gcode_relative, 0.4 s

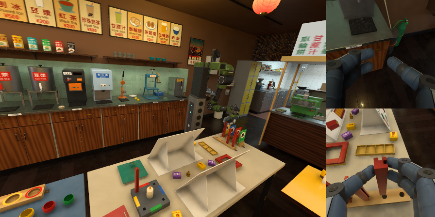R -69 -544 209, -85 -19 -50, -22 97 1, 12, tips 0 -14 145, 12 15 146, -12 15 147. L 263 684 410, 9 82 -56, 99 -10 1, 20, tips 0 19 145, 12 -18 147, -12 -18 146. Base. Camera -1025 -1557 722, 27 91 -31, 96 -26 7

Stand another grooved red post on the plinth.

T1 G91 G1 X0.7 Y-1.6 Z-0.7 A0.0 B0.0 C0.0 S0.0
